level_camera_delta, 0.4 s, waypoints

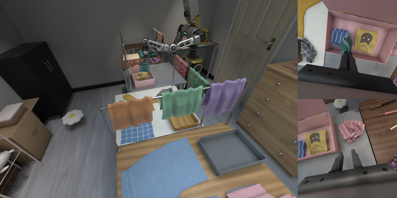R -40 625 1653, -56 82 -12, -20 1 98, 26. L -80 550 1321, -11 99 -8, -20 6 98, 3. Base. Camera 1583, -4 64 77, 100 6 0

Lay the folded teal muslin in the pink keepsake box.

R502499500500500500500 L502498501500500500501 B517500500
